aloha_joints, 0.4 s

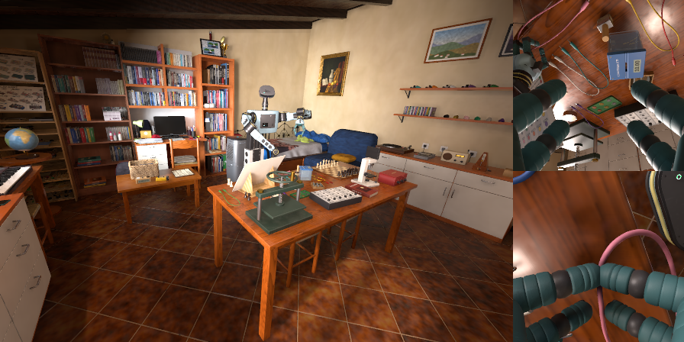R joints 80 29 -124 87 81 -51 -91, 445 -155 782, 0 0 -100, -90 43 0, 0, tips 19 -4 110, 19 7 110, -19 12 118, -19 -13 118. L joints 103 63 -87 128 -86 74 114, 437 138 1146, 32 -30 -90, 68 73 0, 48, tips 19 32 131, 19 -32 131, -19 -32 131, -19 32 131. Torso joints 772. Base. Camera 1893 -1390 1457, -77 55 -33, 57 82 4
[1.802, 1.099, -1.516, 2.230, -1.507, 1.290, 1.985, 0.43, 0.019, 0.032, 0.131, 0.019, -0.032, 0.131, -0.019, -0.032, 0.131, -0.019, 0.032, 0.131, 1.388, 0.513, -2.166, 1.512, 1.409, -0.882, -1.591, 0.00, 0.019, -0.004, 0.110, 0.019, 0.007, 0.110, -0.019, 0.012, 0.118, -0.019, -0.013, 0.118, 0.772, 0.000, 0.000, 0.000]

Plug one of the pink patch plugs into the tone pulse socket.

[1.802, 1.099, -1.516, 2.231, -1.507, 1.289, 1.985, 0.43, 0.019, 0.032, 0.131, 0.019, -0.032, 0.131, -0.019, -0.032, 0.131, -0.019, 0.032, 0.131, 1.388, 0.513, -2.166, 1.512, 1.409, -0.882, -1.591, 0.00, 0.019, 0.010, 0.097, 0.019, -0.015, 0.088, -0.019, 0.021, 0.126, -0.019, -0.021, 0.126, 0.772, 0.000, 0.000, 0.000]
